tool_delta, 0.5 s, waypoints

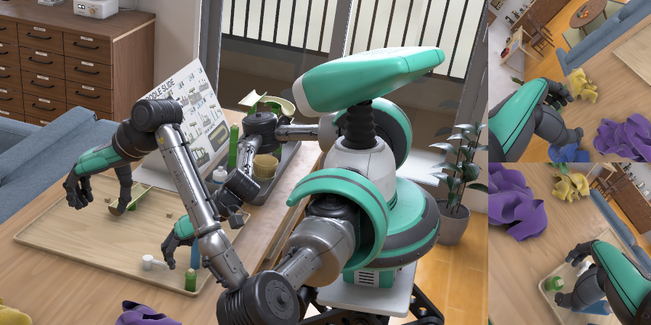R -50 891 1169, -1 100 0, -99 -1 -10, 58, tips 15 10 124, 24 83 125, 6 83 126, -10 40 66, -21 40 59. L -192 605 949, 0 100 1, 95 0 -32, 50, tips 15 -14 124, 21 -79 126, 4 -80 125, -12 -80 122, -27 -82 109. Base. Camera 975, 4 47 88, 100 -9 0

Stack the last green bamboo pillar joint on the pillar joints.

R499492536500500500482t500509500i500490500m500489499r500500500l500501499 L500500500500499501501t500501500i500500500m500500500r500500500 B500501500
